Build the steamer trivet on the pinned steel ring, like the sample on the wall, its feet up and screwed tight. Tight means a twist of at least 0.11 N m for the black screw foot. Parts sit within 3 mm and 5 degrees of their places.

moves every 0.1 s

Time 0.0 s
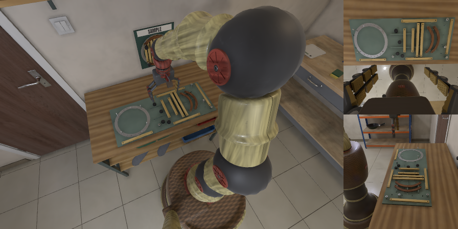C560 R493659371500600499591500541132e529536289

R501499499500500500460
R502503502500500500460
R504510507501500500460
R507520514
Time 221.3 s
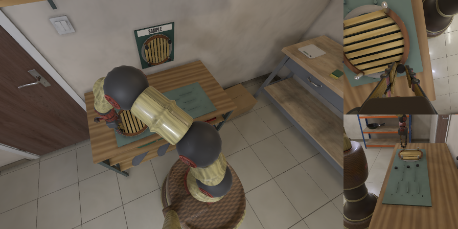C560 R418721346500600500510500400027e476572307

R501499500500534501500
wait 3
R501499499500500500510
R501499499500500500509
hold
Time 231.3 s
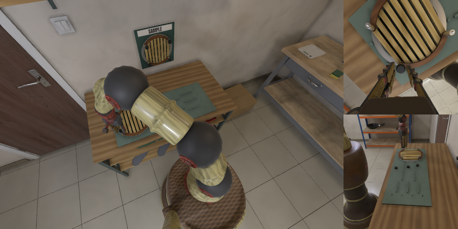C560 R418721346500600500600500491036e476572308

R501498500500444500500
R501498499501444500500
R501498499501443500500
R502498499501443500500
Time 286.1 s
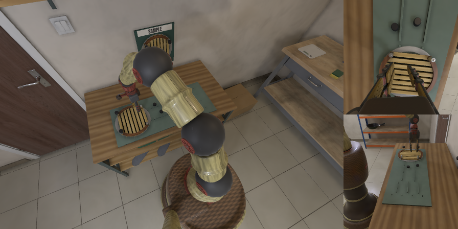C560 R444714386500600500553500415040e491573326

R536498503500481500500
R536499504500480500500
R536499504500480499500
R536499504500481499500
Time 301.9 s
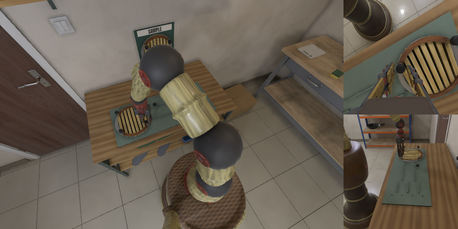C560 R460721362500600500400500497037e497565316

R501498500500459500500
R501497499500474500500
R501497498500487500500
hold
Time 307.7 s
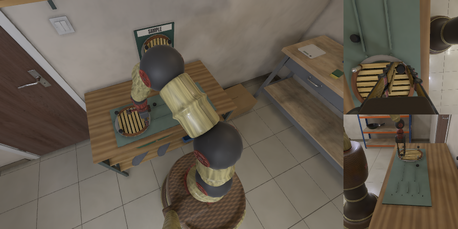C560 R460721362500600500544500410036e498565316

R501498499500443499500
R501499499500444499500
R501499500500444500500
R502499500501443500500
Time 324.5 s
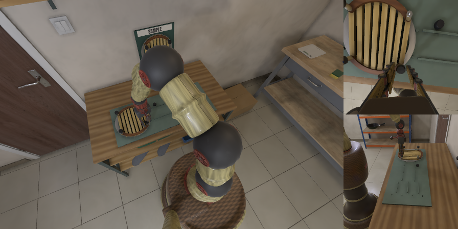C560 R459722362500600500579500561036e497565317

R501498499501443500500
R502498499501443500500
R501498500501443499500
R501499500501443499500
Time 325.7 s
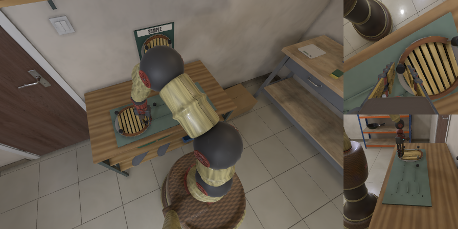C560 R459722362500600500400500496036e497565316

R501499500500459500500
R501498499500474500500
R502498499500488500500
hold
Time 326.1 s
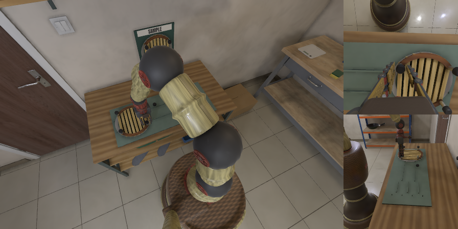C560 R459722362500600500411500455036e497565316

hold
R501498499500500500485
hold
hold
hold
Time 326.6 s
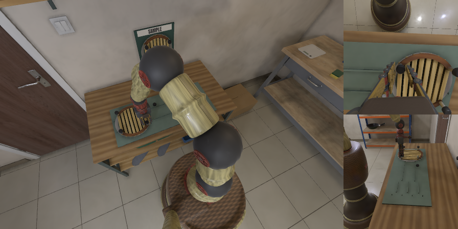C560 R459722362500600500411500454030e497565316

hold
hold
R501499500501501501500
R501499500501508501500
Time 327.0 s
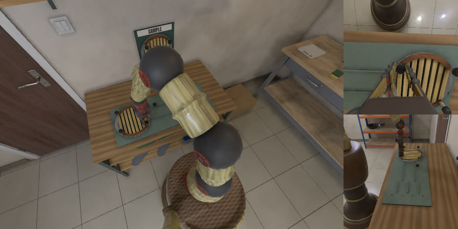C560 R459722362500600500411500455027e497565316

R501500500500518500500
R501500500499534500500
R501500500499548501500
R501500500500555501500
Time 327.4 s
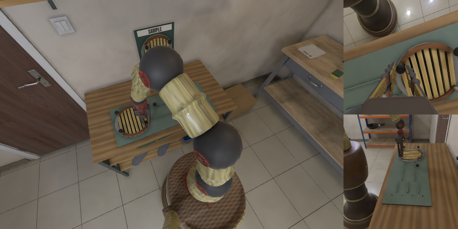C560 R459722362500600500400500499027e497565317

R501500500500557501500
R501500500500557501500
R502500500500557501500
R502500499500557501500
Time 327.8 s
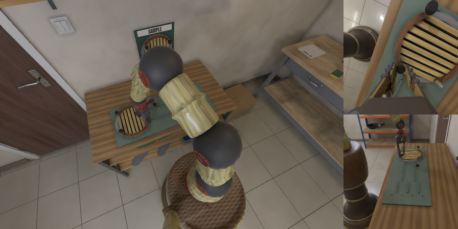C560 R459722362501600500432500573027e497566317

R502500499500557501500
R502500499500557501500
R502500499500558501500
R502500499500558501500
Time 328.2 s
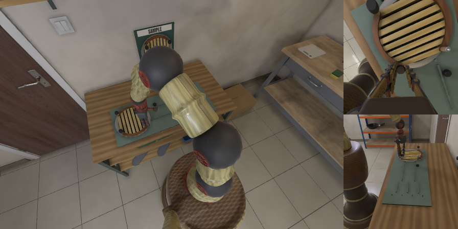C560 R459722362500600500509500600027e497566316

R502500499500557501500
R502500498500557501500
R502500498499557501500
R502500498499557501500
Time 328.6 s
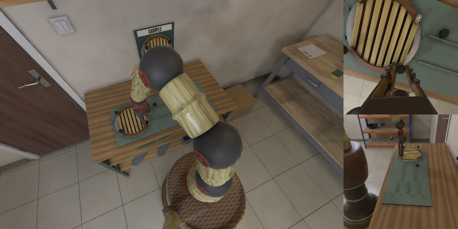C560 R459722362500600501580500560027e497566316

R502500498499557501500
R501500498499557501500
R501500498499557502500
R501500498500557502500
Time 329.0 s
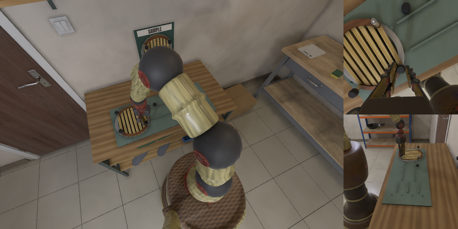C560 R459722362501600500598499481027e497566316

R501500499500558502500
R501500499500557501500
R501500499500557501500
R501500499500557501500
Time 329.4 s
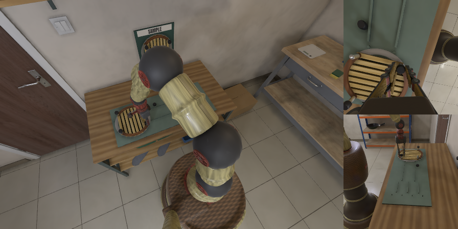C560 R459722362501600500552500414027e497566317

R501499499500558502500
R500499499500558501500
R501499499500554501500
R501499500500534501500
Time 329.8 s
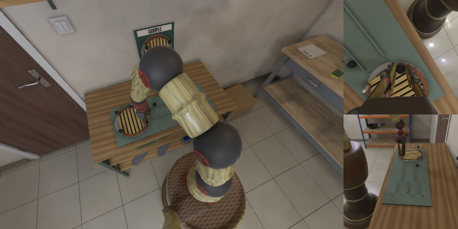C560 R459722362500600500473500404027e497566316

R501499500500514501504
hold
R501499500
R501499500500501500504
hold
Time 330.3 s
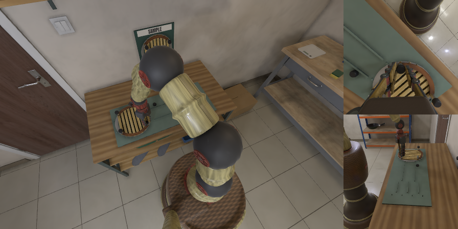C560 R459722362500600500462500407026e497566317

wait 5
R501499500500500500513
hold
hold
hold
hold
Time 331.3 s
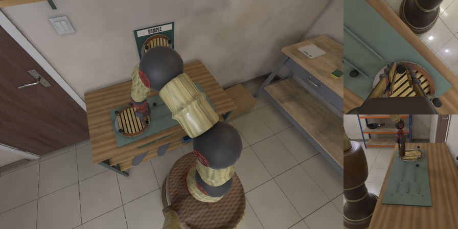C560 R459722362500600500462500408033e497566317

hold
hold
hold
hold
hold
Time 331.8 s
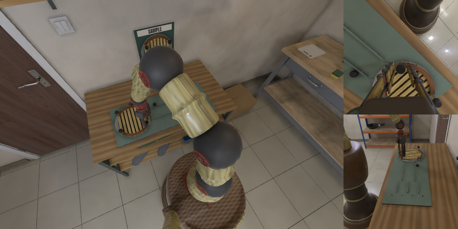C560 R459722362500600500462500408040e497566316

R502488501
R502479502500499500500
R502478506500494500500
R504486508500488500500
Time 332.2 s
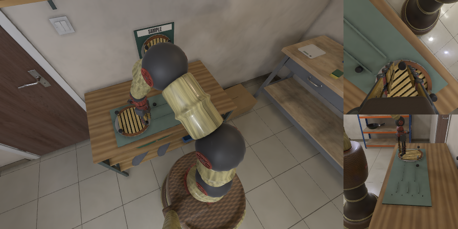C560 R460715364500600500468500405040e499562315

R504492512500484500500
R504495513500482500500
R504497513500481500500
R504498513500480500500
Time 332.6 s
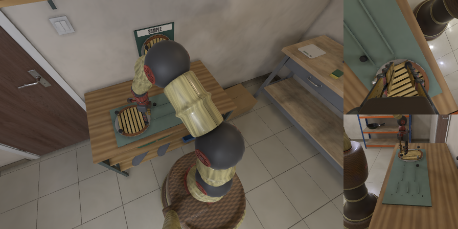C560 R461714369499600500494500400040e501562316

R505499513500481499500
R505498514501481500500
R504498515501481500500
R504498515501481500500
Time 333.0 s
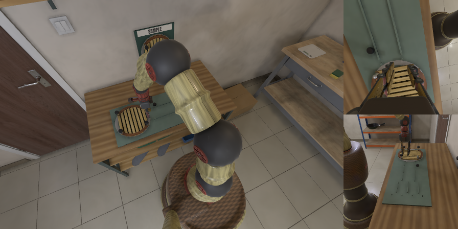C560 R462714376500600500522500403040e501564320

R504499514500481500500
R505498514500481500500
R505498514501481500500
R505498514501481500500
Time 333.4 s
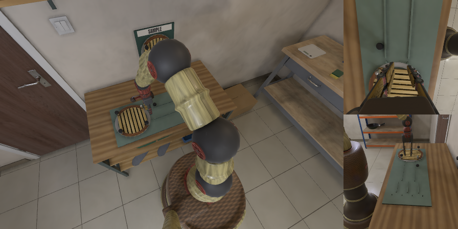C560 R464714382500600500549500413040e502565323

R504499513500481500500
R504498514500481500500
R504498515501481500500
R505499514501481500500
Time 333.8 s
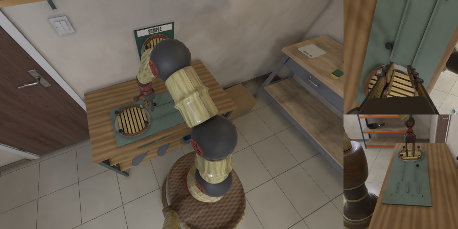C560 R465714388500600500572500430040e502567326

R504498514500481500500
R504498514500481500500
R505498515501481500500
R505498514501481500500
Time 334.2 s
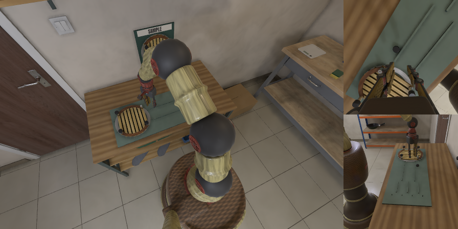C560 R466714394499600500588501453040e503569329

R505498514500481500500
R504499514500482500500
R504499515501482500500
R504498514501481500500
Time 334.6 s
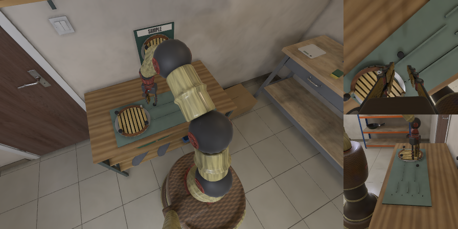C560 R468714400499600500598501479040e504572332

R505498513501481500500
R505499513500481500500
R504500512500482500500
R503503509501484499500
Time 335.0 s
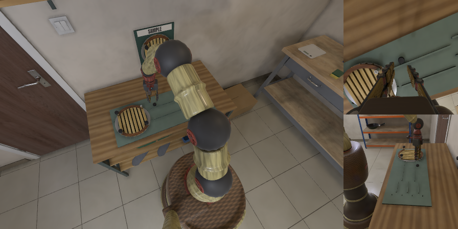C560 R469715406500600499600500507040e504574336

R502508507501490500500
R502511505500496500500
R503508502500499500500
hold
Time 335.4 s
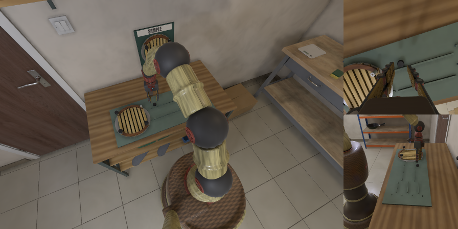C560 R469719407500600500599500513040e504577338

R501498499
hold
hold
hold
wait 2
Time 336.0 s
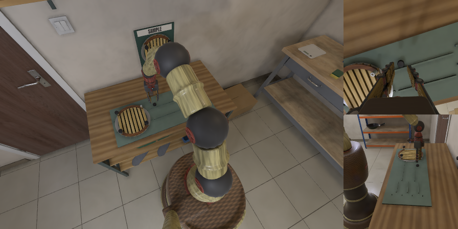C560 R469719408500600500599500513040e503577338

R501508499
R501518499
R501525499
R501524500
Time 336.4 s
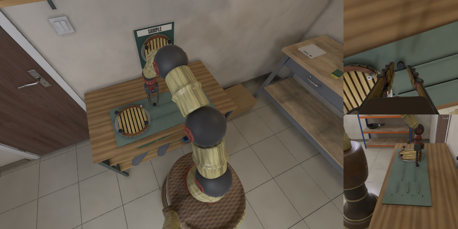C560 R469725408500600500599500513040e502582341

R501519499
R501511499
R501503499
hold
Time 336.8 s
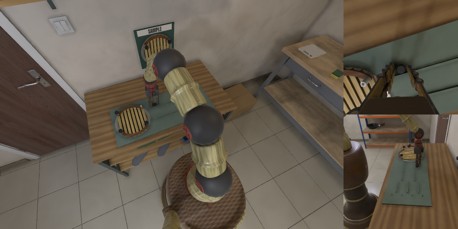C560 R469732407500600500599500513040e501585343

R501498500
hold
R501499500500500500481
hold
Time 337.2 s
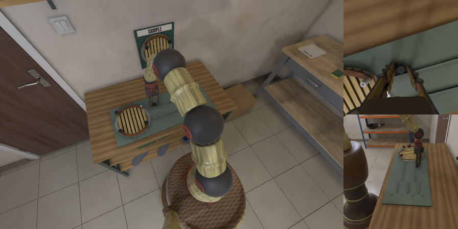C560 R469732408500600500599500513040e501586343

hold
hold
hold
hold
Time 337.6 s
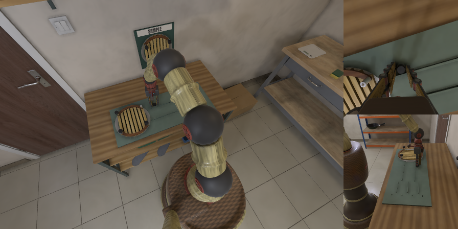C560 R469732408500600500599500513029e501586343

hold
hold
hold
hold
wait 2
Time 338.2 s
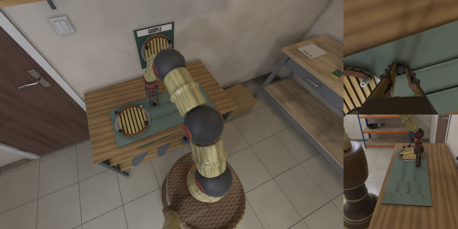C560 R469732408500600500599500513027e501586343

R501488499
R501477499
R497463498
R494459495500499500500
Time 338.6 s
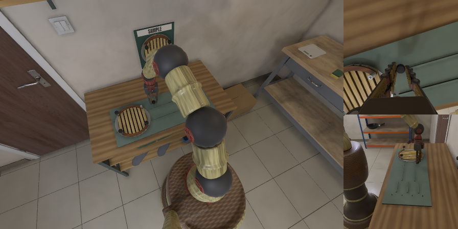C560 R468721407500600501599500513027e502580339

R492467496500493500500
R493483496499486500500
R493493497499482500500
R493495498500482500500
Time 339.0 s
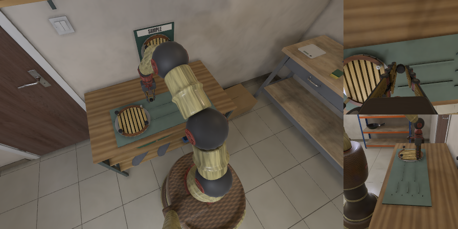C560 R464715406500600500594500533027e502575336

R494495497500482500500
R494495496500481500500
R493496496500481500500
R492496496500482500500
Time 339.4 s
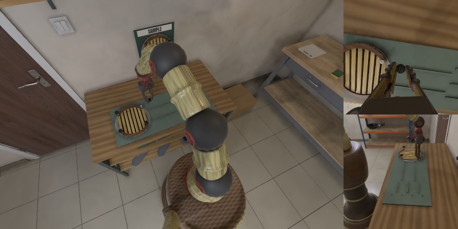C560 R461714405500600500582500558027e500575335

R491497495500482500500
R491498495500482500500
R491498495500481500500
R491498496500481501500
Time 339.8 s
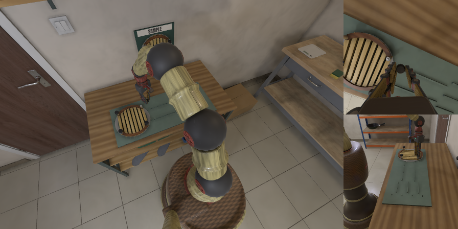C560 R457713403500600500563500578027e498575334

R490498496501482501500
R490498495501482500500
R491498495500481500500
R491498496500481500500
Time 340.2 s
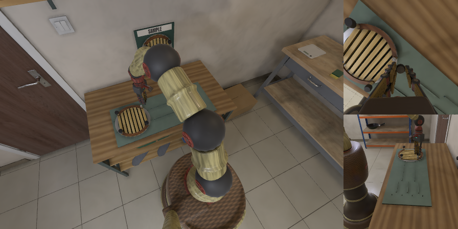C560 R452713401500600500539500592027e496575333

R491499496500482500500
R490498495500482500500
R490498495500482500500
R491498495500481500500
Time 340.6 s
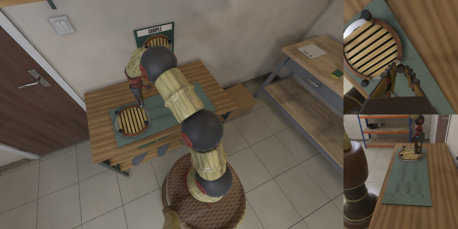C560 R448713400500600500513500599027e494576332

R491498496500481501500
R491498496500482501500
R491498496500483500500
R492499496501484500500
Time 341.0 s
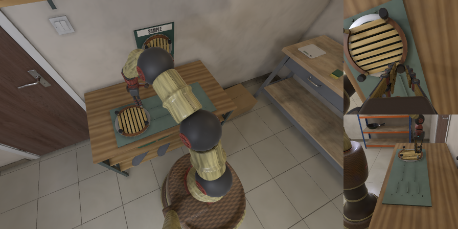C560 R443713398500600500486500599027e492577332

R495501497501489500500
R498503497500494500500
R500502499500497501500
hold
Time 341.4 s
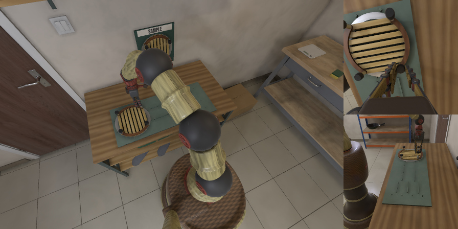C560 R442715398499600500477500597027e491578332

R501498499500500500500
hold
hold
hold
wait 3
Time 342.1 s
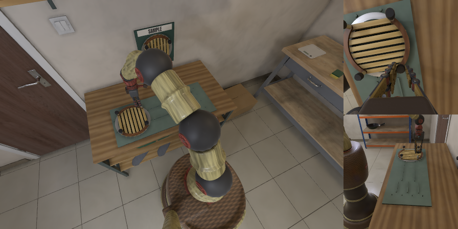C560 R442715397500600500478500597027e490578332

R507504501
R512509502
R512510501
R508506500
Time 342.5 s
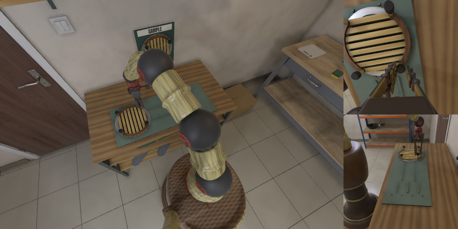C560 R445718398500600500478500597027e491579333

R504505499
R502505499
R501503500
hold
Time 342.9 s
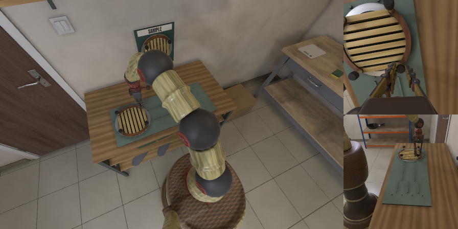C560 R446720398500600500478500597027e491580334

hold
R501500500500508500500
R501500499500518501500
R501500499500534501500
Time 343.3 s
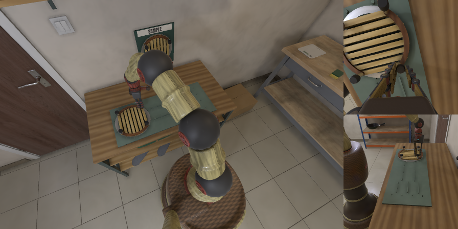C560 R446720398500600500490500599027e491580334

R501500499500548501500
R501500499500554501500
R501500499500556501500
R501500500500557501500
